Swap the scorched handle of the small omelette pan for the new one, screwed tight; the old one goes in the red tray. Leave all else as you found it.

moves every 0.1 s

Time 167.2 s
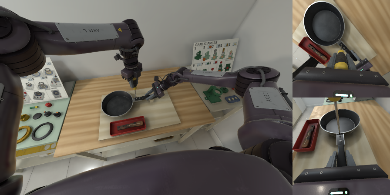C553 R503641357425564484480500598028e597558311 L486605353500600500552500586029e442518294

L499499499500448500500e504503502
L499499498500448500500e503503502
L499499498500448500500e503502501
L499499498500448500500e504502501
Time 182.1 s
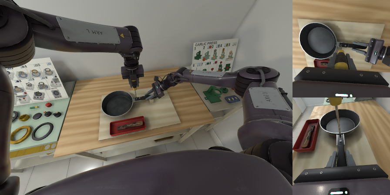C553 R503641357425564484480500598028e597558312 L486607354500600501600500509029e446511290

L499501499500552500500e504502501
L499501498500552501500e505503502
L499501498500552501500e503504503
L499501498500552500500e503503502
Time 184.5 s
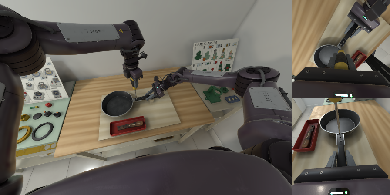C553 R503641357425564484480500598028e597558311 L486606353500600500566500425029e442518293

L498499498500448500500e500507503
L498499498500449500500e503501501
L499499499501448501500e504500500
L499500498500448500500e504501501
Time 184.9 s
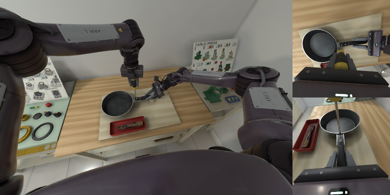C553 R503641357425564484480500598028e597558311 L486606354500600500600500505029e442519294

L499500498500448500500e504501501
L499499499500448500500e503502501
L499499498500449500500e503503501
L499499498500449500500e503503501
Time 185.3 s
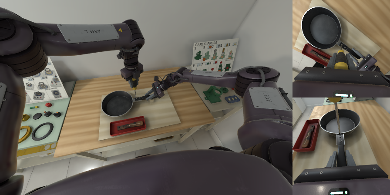C553 R503641357425564484480500598028e597558311 L486606353500600500567500574029e442519294

L499499498500448500500e504501501
L499499498500448500500e504500500
L499499498500448500500e503502501
L499499498500448500500e503503502
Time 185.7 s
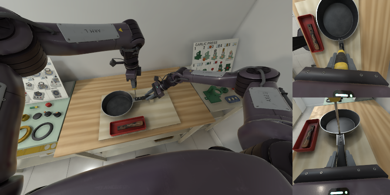C553 R503641357425564484480500598028e597558311 L486606353500600500494500600029e442519294

L499500498500448500500e504501501
L500500498500448500500e504502501
L500499498500448500500e503503501
L499499498500448500500e503501501
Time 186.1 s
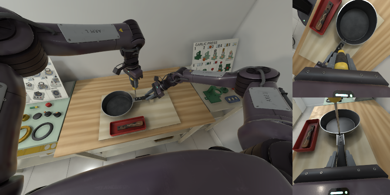C553 R503641357425564484480500598028e597558311 L486606353500600499425500566029e442519294

L499499498500448500500e502502501
L499499499500449500500e502505502
L499500499500452500500e501508503
L499503499500470500500
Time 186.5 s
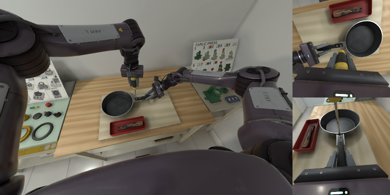C553 R503641357425564484480500598028e597558311 L486606353500600499400500500029e442520294

L499506499500493499500
L500505498500520499500
L500505498501542500500e507493498
L500505498500552500500e508492497
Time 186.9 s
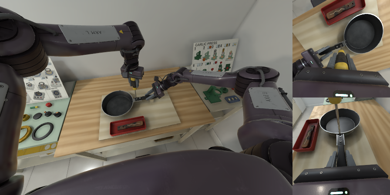C553 R503641357425564484480500598028e597558312 L486607354500600500407500536029e442519294

R499499499 L499505498500553500500
L499505498500553500500
L499505498500554500500
L499505497500554500500
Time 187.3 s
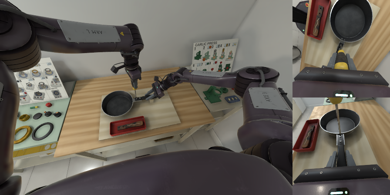C553 R503641357425564484480500598028e597558312 L486607354500600500461500592029e444515292

L499505497499554500500
L499505498499553500500e507500500
L498503498500553501500e505502501
L498502498500553501500e503504502
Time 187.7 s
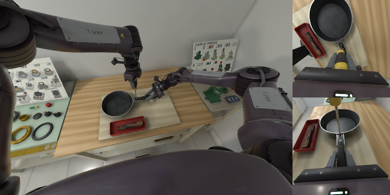C553 R503641357425564484480501598028e597558311 L486607354500600500529500596029e446512291

L498502498500553501500e503503502
L498502498500553501500e504502501
L498502498500553501500e504502501
L498502498500554501500e503504502
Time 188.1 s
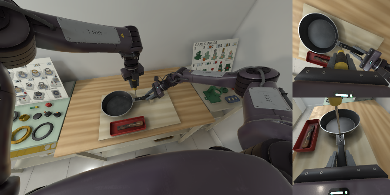C553 R503641357425564484480501598028e597558311 L486607354500600500592500539029e446512291

L498502498500554500500
L498502498500554500500e504501501
L499502498501554501500e503504502
L499502498501554501500e503505503
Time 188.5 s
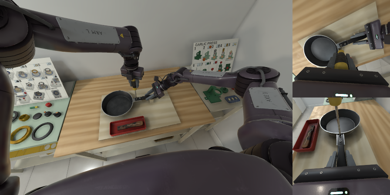C553 R503641357425564484480500598028e597558311 L486607354500600501592500462029e446512291

L499502498500554501500e503503502
L499502498500554500500e505501501
L499502498500554500500e504502501
L499502498500555500500e503504502
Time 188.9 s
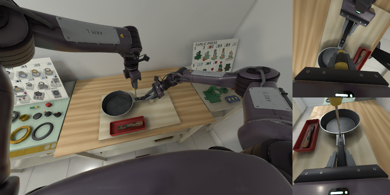C553 R503641357425564484480501598028e597558312 L486607354501600500547500412029e446511291

L499502498500555500500e504503502
L499502498500555500500e504503502
L499502497500551500500e503503502
L499502497500533500500
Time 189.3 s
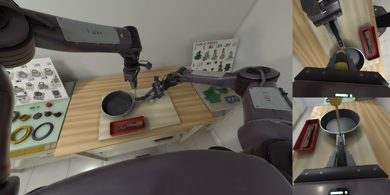C553 R503641357425564484480500598028e597558311 L486607354501600500468500405029e446512291

hold
L499502498500505501500
hold
L499501498
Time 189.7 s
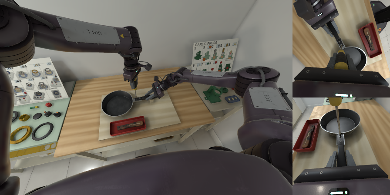C553 R503641357425564484480501598028e597558312 L486607354501600500463500407029e446511290

L499497498
L498493498500499500500
L499493498499480500500
L499493497499459500500
